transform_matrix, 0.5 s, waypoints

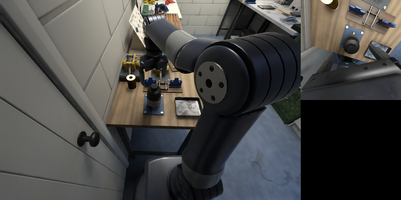R 464 136 207, 0 0 -100, 57 -83 0, 110. Base. Camera 16 154 597, 62 0 -78, 0 -100 0
matrix: 0.825 0.565 0.002 0.464 0.565 -0.825 0.000 0.136 0.002 0.001 -1.000 0.207; gripper: 0.110
base: 0.000 0.000 0.000

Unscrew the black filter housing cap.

matrix: 0.847 0.531 0.001 0.457 0.531 -0.847 -0.001 0.133 0.001 0.001 -1.000 0.178; gripper: 0.084
